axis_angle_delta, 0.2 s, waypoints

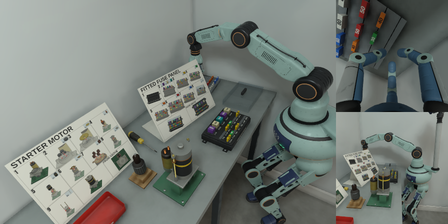R 347 -556 82, 0 0 -100, 79 -62 0, 26, tips 0 -21 147, 18 10 147, -18 10 146. Base. Camera 651 717 774, -5 -80 -60, -99 14 -10

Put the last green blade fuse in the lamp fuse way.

position: 0.0 0.0 0.0; rotation: -0.76 -0.65 0.06 0.2; gripper: 2.5; thumb: 0.0 0.0 0.0; index: 0.0 0.0 0.0; middle: 0.0 0.0 0.0
base: 0.0 0.0 0.0
